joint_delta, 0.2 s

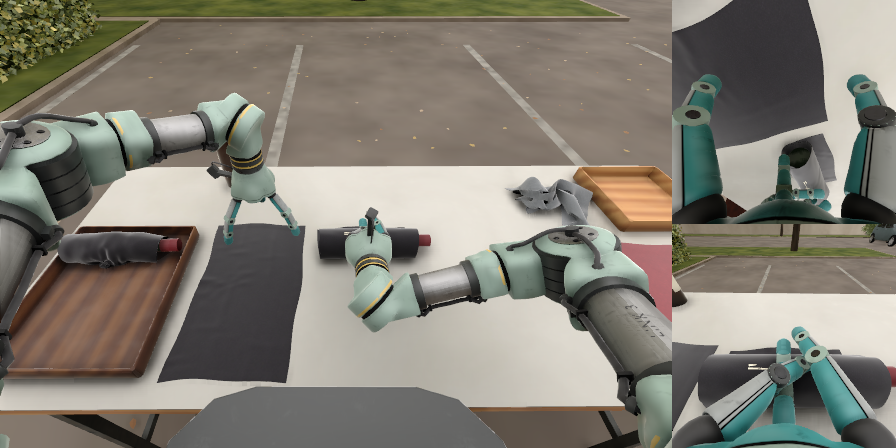R joints 70 22 -110 109 20 -109 -96, 606 -60 905, 98 2 -20, -8 -87 -49, 24, tips 0 34 129, 13 12 156, -8 4 154. L joints 93 23 -105 68 -110 93 26, 610 167 900, 0 0 -100, 98 18 0, 142, tips 0 82 146, 71 -41 147, -71 -41 147. Torso joints 360. Base. Head 0 45. Camera 107 0 1397, 71 0 -71, 0 -100 0

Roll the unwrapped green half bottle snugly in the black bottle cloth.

R513493491468495541495512i501500500m484508504 L499498500495501500497500t500500500i500500500m500499500 B500500500 E500500
